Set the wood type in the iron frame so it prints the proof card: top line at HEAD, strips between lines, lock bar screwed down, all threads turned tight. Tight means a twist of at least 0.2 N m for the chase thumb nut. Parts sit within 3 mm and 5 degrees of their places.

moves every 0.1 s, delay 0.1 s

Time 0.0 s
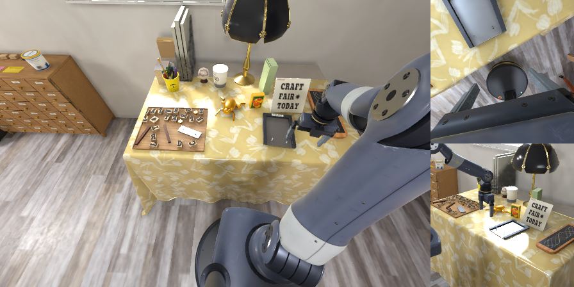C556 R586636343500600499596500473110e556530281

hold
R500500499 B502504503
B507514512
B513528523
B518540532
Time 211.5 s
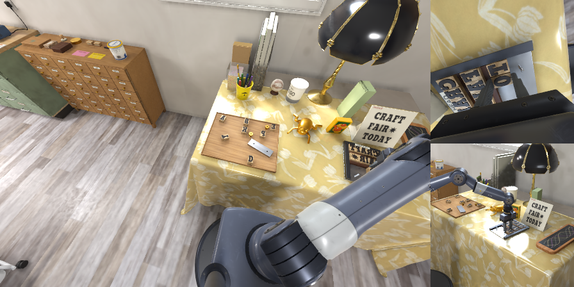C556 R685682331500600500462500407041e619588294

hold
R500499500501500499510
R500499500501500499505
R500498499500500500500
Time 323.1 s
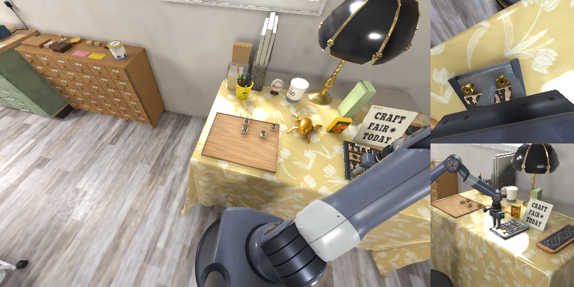C556 R666680327500600500402500521033e610568293

R499499500500448499500
R499500500500448499500
R499500500499448500500
R499499499499449500500
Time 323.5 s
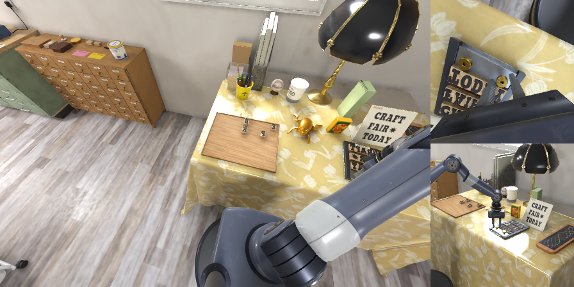C556 R666680327501600500416501445033e609568293

R499499499500449500500
R500499499500450500500
R500499499500448500500
R499499500500449500500
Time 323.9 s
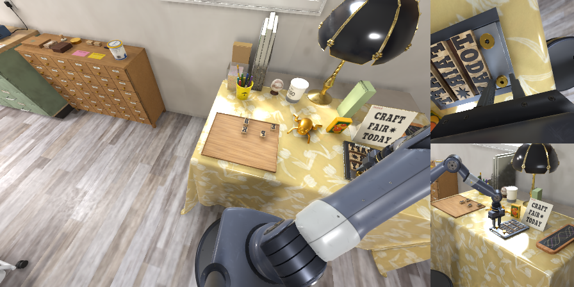C556 R666680327500600500479500402033e610568293

R499499500500449499500
R500500500500448499500
R500500499499448500500
R499499499499448500500
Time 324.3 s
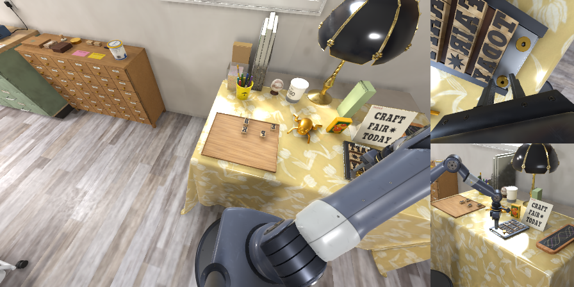C556 R666680327500600500554500416033e610569293

R499499500500448499500
R499499500500449499500
R499499499499449500500
R499499499499449500500
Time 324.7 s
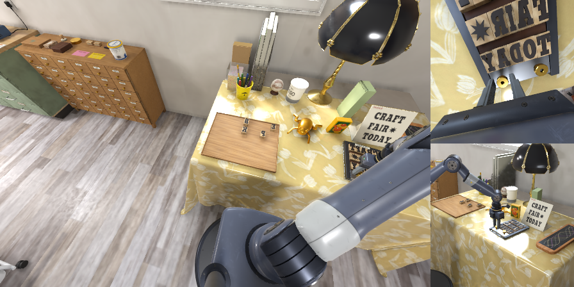C556 R666680327500600500595500470033e609568293

R500500500500449500500
R500499500500448500500
R499499499500449499500
R499499499500449499500
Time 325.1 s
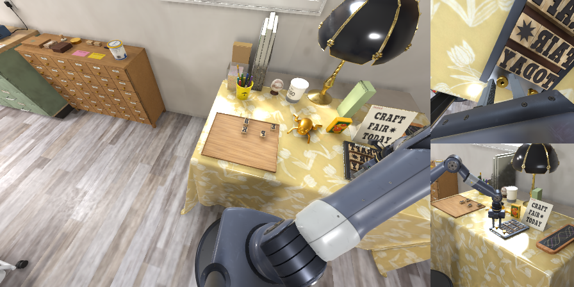C556 R666680327500600500584500555033e609568293

R499499500500449500500
R500499500500449500500
R500500499500450499500
R499500499500457499500
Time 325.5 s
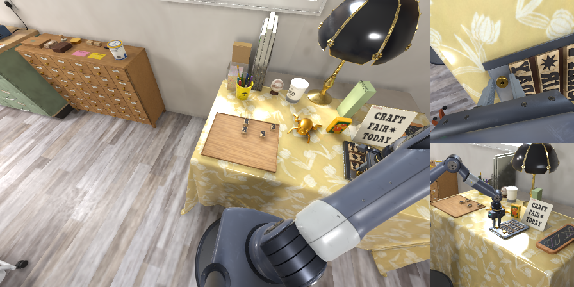C556 R666680327500600500530500595033e609568293

R499499499500466500500
R499499500500481500500
hold
R500499500500499500500
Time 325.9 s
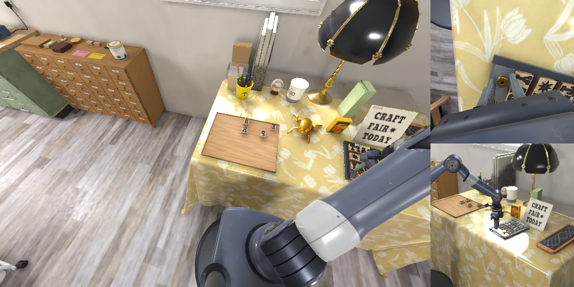C556 R666680327500600500480500598033e609568293

R500499499
hold
R499499499500502500482
R499499500500514500500
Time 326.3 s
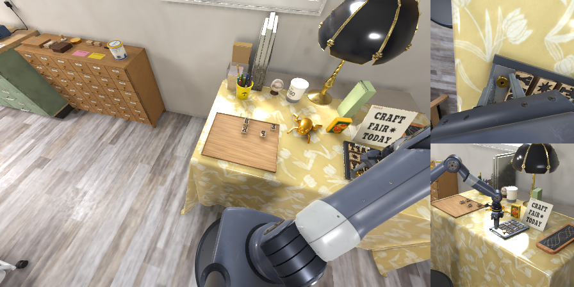C556 R666680327500600500479500598033e610568293

R499499500500528500500
R499499500500539500500
R499499500500547500500
R499500499500551500500
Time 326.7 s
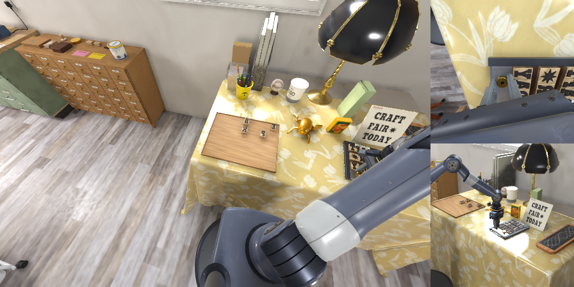C556 R666680327500600500517500598024e609568293

R499500499501551500500
R499500499501552500500
R499500499501551500500
R499500499501552501500
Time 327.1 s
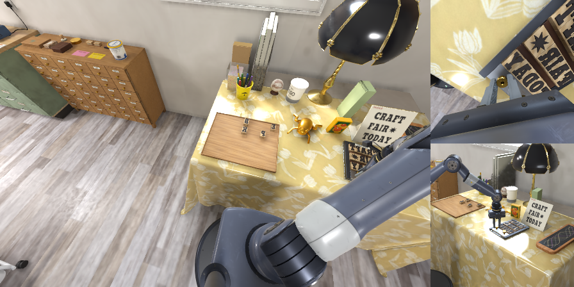C556 R666680327500600500581500558024e609568293

R499500499501552501500
R499500499500552500500
R499500499500551501500
R499500499500551501500
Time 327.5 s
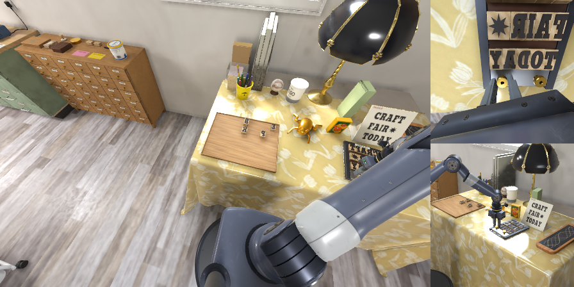C556 R666680327501600500598499483024e609568293

R499500499500551500500
R498500499501552500500
R498500499501552501500
R498500499501551501500
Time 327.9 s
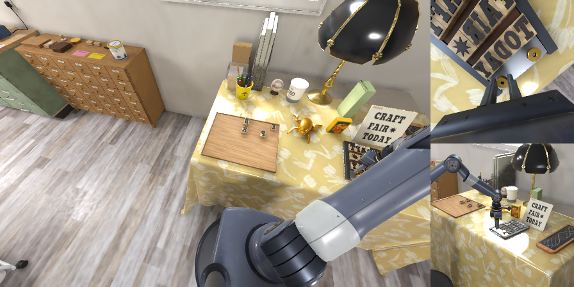C556 R666680327501600500550500413024e609568293

R498500499501552501500
R498500499501551501500
R498500500501552501500
R498500500501551501500
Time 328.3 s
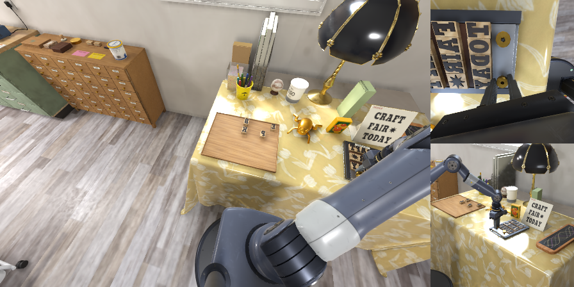C556 R666680327501600500483500401024e609568293

R498500500501552501500
R498500500501552500500
R499500500501551500500
R499500500501551500500
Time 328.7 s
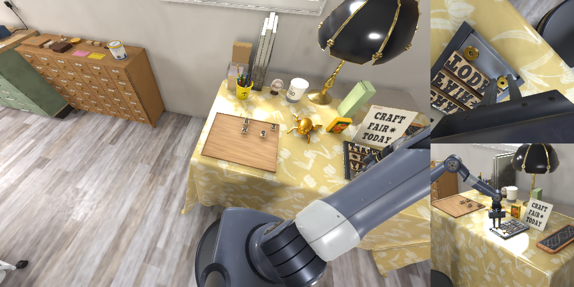C556 R666680327500600500418500443024e609569293

R499500500501551500500
R499500500501552500500
R499500500501551500500
R499500500501544500500
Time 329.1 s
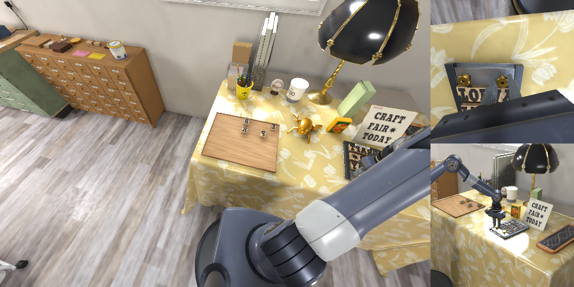C556 R666680327500600500401500517024e610569293

R499500500500534500510
R499500500500520500509
hold
hold
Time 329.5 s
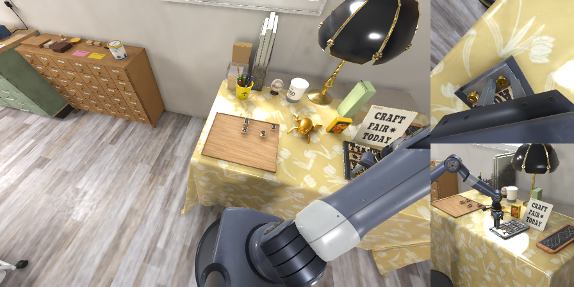C556 R666680327500600500423501564033e609569293

R500498499500497500500
R500499500500486500500
R499499500500473500500
R499499500500460500500
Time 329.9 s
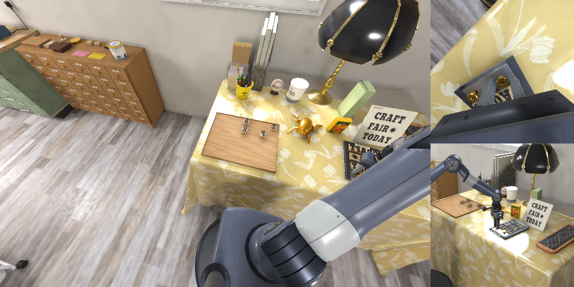C556 R666680327500600500417501556033e610569293

R499499499500452500500
R500499499500449500500
R500499499500448500500
R499499500500448499500
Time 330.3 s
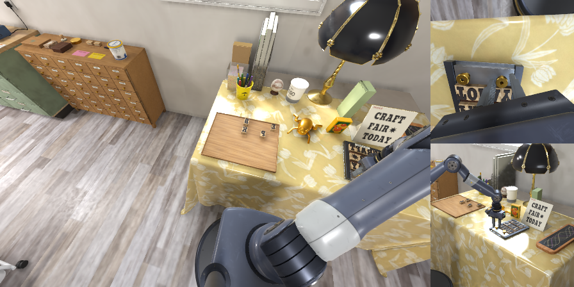C556 R666680327500600500402500482033e610569293

R499499500500449499500
R499499500499449500500
R500499499499449500500
R500500499500448500500
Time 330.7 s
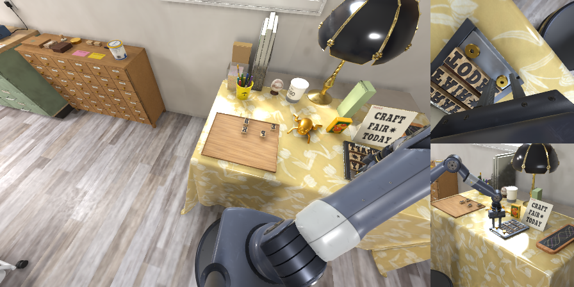C556 R666680327500600500435500424033e609568293

R499499499500449500500
R499499500500450500500
R499499500500448499500
R500499499500449499500
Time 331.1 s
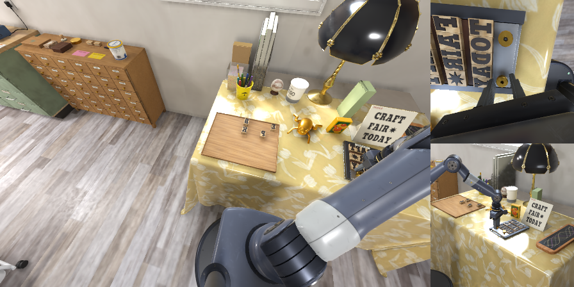C556 R666680327500600500518500402033e609568293

R499499499499450500500
R499499500499449500500
R499499500500448500500
R500499499500450499500
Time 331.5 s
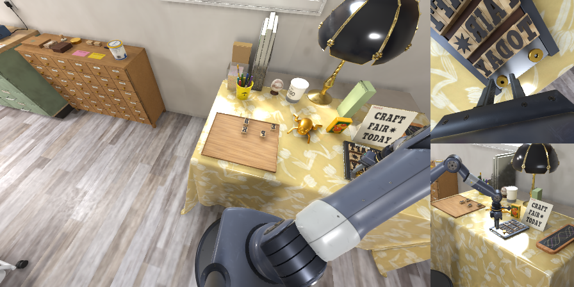C556 R666680327500600500582500443033e609568293

R500499499500449499500
R499499500499448500500
R499500500499449500500
R499500500500449499500
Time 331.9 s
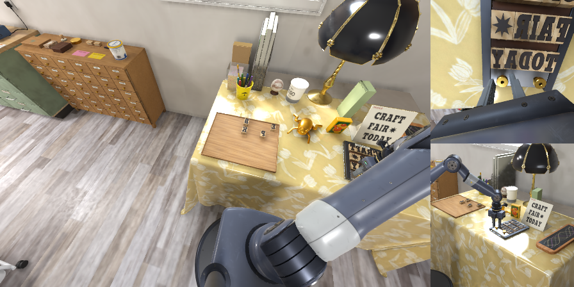C556 R666680327500600500600500508033e609568293

R500499499500448499500
R500499499500449500500
R499499499500448500500
R499499500500449499500
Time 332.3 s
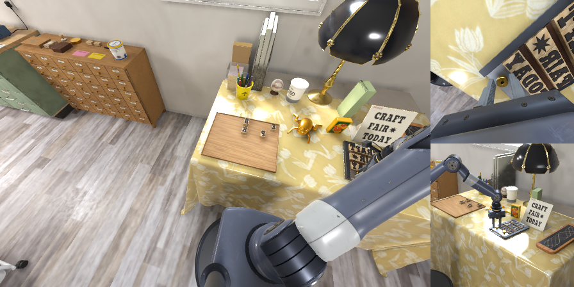C556 R666680327500600500565500576033e610568293

R499499500499450499500
R499499499499457500500
R500499499500467500500
R500499499500480500500
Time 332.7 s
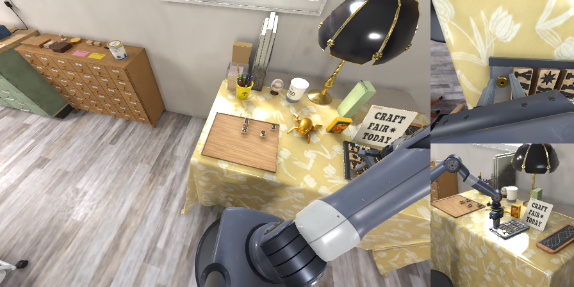C556 R665680327500600500498500600033e609568293

hold
hold
hold
R499499500501514500482
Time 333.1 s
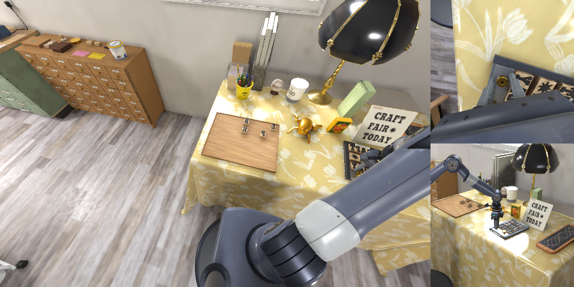C556 R666680327500600500480500598033e609568293

R499499500501529500500
R500499499500541500500
R500500500500548500500
R500500499500551500500
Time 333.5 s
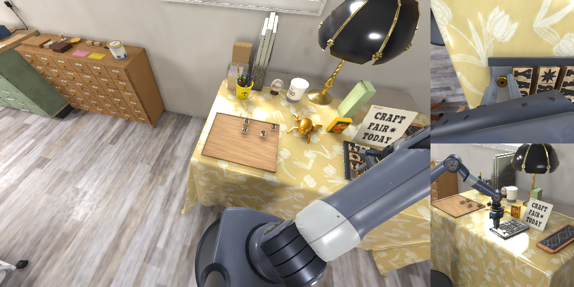C556 R666680327500600500518500598024e609568293

R500500499500552500500
R499500499500551500500
R499500499501551500500
R499500499501552500500
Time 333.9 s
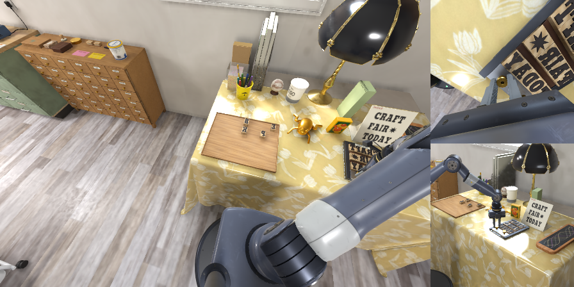C556 R666680327500600500587500549023e609568293

R499500499500551501500
R499500499500550501500
R499500499501551500500
R499500499501552500500
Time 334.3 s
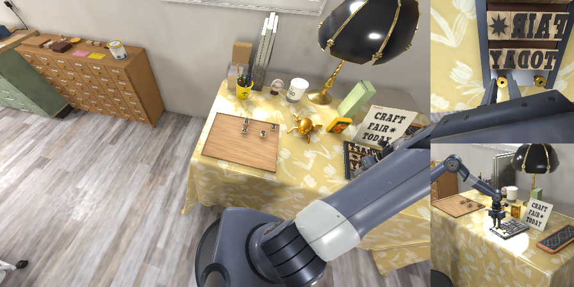C556 R666680327500600500598500483023e609568293

R499500499500551501500
R499500499500551501500
R499500499501551501500
R498500499501552500500
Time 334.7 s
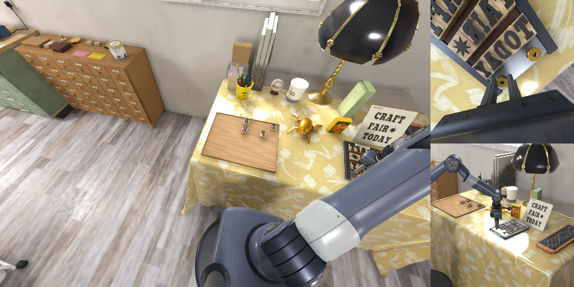C556 R666680327500600500549500413023e609568293

R498500499501551500500
R498500499501552501500
R498500500501552501500
R498500500501552501500
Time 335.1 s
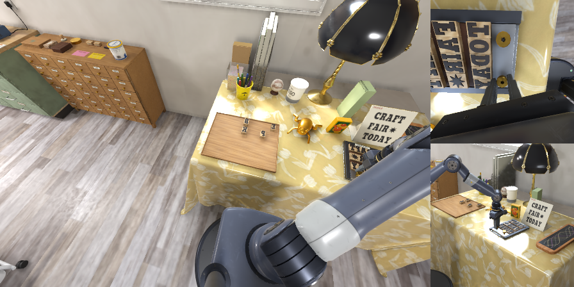C556 R666680327501600500483500401023e609568293

R499500500501552500500
R499500500501551500500
R499500500501551500500
R499500500501551500500
